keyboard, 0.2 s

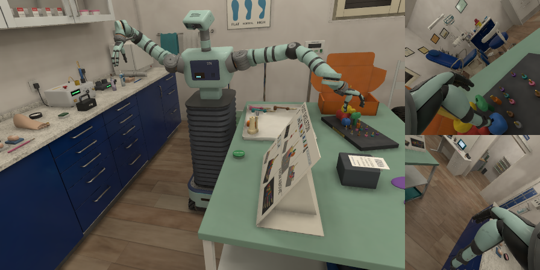R -474 204 1422, 0 100 0, -27 0 -96, 81, tips 13 -10 103, 18 89 104, 3 90 105. L 719 471 1163, 20 98 1, -98 20 -8, 70, tips 13 2 104, 18 -81 106, 3 -81 105. Base. Camera 600, -3 44 90, 100 8 0

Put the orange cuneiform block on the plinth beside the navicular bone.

R> s1 L> a40 r5 s19 q5 z2
